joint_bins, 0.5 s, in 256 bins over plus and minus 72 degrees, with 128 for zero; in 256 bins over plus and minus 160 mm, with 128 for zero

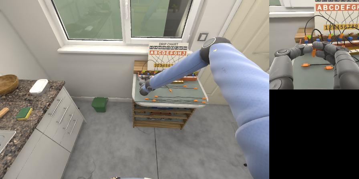R joints 88 15 -140 87 -9 -71 -117, 1004 -94 963, 95 -11 -28, -14 -99 -7, 2, tips 0 -15 159, 15 5 159, -15 14 160. Torso joints 896. Base. Camera 140 -2 1711, 68 1 -73, 2 -100 0

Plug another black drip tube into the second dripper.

126 124 118 122 155 120 113 0 128 128 128 128 128 128 128 128 128 128 128 128 128
